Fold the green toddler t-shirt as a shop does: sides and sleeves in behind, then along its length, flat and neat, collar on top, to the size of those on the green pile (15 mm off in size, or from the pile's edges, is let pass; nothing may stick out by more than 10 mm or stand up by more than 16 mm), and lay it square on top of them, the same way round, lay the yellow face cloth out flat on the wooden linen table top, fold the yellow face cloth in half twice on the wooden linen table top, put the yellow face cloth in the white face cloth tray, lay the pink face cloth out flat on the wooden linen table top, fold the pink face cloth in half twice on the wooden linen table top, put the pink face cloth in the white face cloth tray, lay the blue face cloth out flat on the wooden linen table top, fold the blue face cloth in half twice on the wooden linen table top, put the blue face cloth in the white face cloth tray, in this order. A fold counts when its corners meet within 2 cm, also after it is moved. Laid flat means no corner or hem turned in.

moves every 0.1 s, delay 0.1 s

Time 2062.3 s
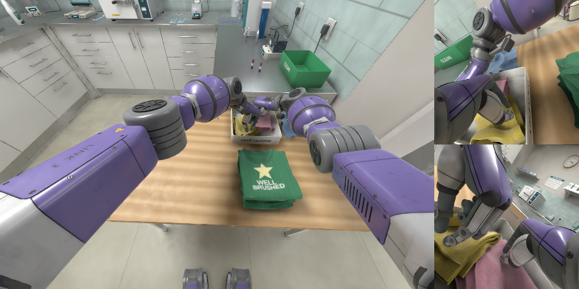C551 R540617390481596520433473569000t515537624i516557626m506544574r490540566e558560295 L529612362502599489410497456000t515464624i516442626m506456574r490460566e467547299 E500552

L500503500
L500503500
L500502500
Rt501498500 L500503500
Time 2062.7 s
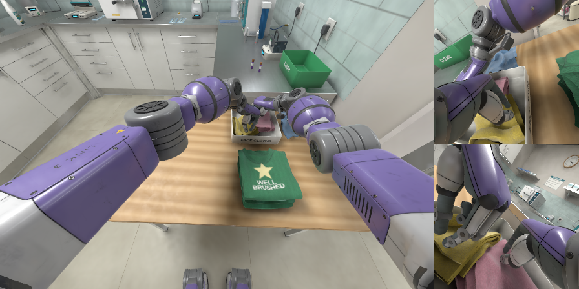C551 R540617390481596520433473569000t515537624i516557626m506544574r490540566e558560295 L529613362502599489410497456000t515464624i516442626m506456574r490460566e467548299 E500552

L501503500
Rt501497500 L501503500
L500503500
L499503501
